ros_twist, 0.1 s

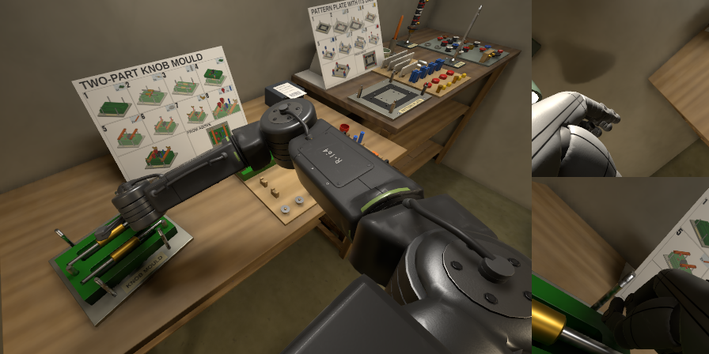R 605 -34 47, 27 -1 -96, 96 -1 27, 0, tips 29 55 86, 17 35 54, 5 34 54, -8 32 49, -19 32 46. L 475 344 346, 0 0 -100, -100 0 0, 81, tips 13 10 103, 18 -89 104, 3 -90 105, -11 -90 102, -24 -88 86. Base. Head -38 46. Camera 115 -49 538, 55 -43 -72, -62 -78 0

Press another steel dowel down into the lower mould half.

right_twist: {linear: {x: 0.000, y: -0.008, z: -0.035}, angular: {x: 0.00, y: 0.00, z: 0.00}}
right_gripper: {position: 0.000}
right_thumb: {thumb_x: 0.000, thumb_y: 0.000, thumb_z: 0.000}
right_index: {index_x: 0.000, index_y: 0.000, index_z: 0.000}
right_middle: {middle_x: 0.000, middle_y: 0.000, middle_z: 0.000}
right_ring: {ring_x: 0.000, ring_y: 0.000, ring_z: 0.000}
right_little: {little_x: 0.000, little_y: 0.000, little_z: 0.000}
left_twist: {linear: {x: 0.000, y: 0.000, z: 0.000}, angular: {x: 0.00, y: 0.00, z: 0.00}}
left_gripper: {position: 0.081}
left_thumb: {thumb_x: 0.000, thumb_y: 0.000, thumb_z: 0.000}
left_index: {index_x: 0.000, index_y: 0.000, index_z: 0.000}
left_middle: {middle_x: 0.000, middle_y: 0.000, middle_z: 0.000}
left_ring: {ring_x: 0.000, ring_y: 0.000, ring_z: 0.000}
left_little: {little_x: 0.000, little_y: 0.000, little_z: 0.000}
cmd_vel: {linear: {x: 0.000, y: 0.000}, angular: {z: 0.00}}
head: {pan: 0.00, tilt: 0.00}
